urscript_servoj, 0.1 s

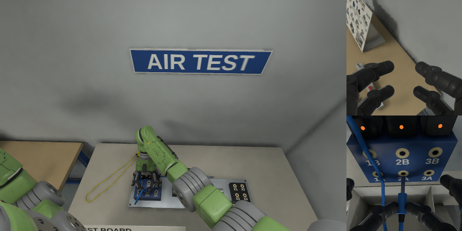R joints -38 30 20 35 144 147 -108, 353 136 103, -59 -1 -81, 1 -100 0, 111, tips 18 -72 146, 18 55 150, -18 7 145, -18 -15 146. L joints 56 21 35 95 135 128 -136, 417 686 471, 44 62 -65, 82 -57 0, 26, tips 18 21 146, 18 -21 147, -18 -21 147, -18 21 147. Torso joints 837. Base. Camera 113 6 863, 68 2 -73, 3 -100 0
servoj([-0.6718, 0.5204, 0.3431, 0.6059, 2.5104, 2.5590, -1.8765]) # right
rq_move(31) # right
set_thumb([0.018, -0.072, 0.146]) # right
set_index([0.018, 0.055, 0.150]) # right
set_middle([-0.018, 0.007, 0.145]) # right
set_ring([-0.018, -0.015, 0.146]) # right
servoj([0.9729, 0.3744, 0.6125, 1.6630, 2.3594, 2.2269, -2.3672]) # left
rq_move(202) # left
set_thumb([0.018, 0.021, 0.146]) # left
set_index([0.018, -0.021, 0.147]) # left
set_middle([-0.018, -0.021, 0.147]) # left
set_ring([-0.018, 0.021, 0.147]) # left
set_torso([0.837])
set_base([0.000, 0.000, 0.0000])

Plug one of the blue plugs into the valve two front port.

servoj([-0.6700, 0.5374, 0.3140, 0.6049, 2.5315, 2.5287, -1.8606]) # right
set_middle([-0.018, -0.026, 0.122]) # right
set_ring([-0.018, 0.023, 0.123]) # right
set_base([0.000, 0.000, -0.0005])
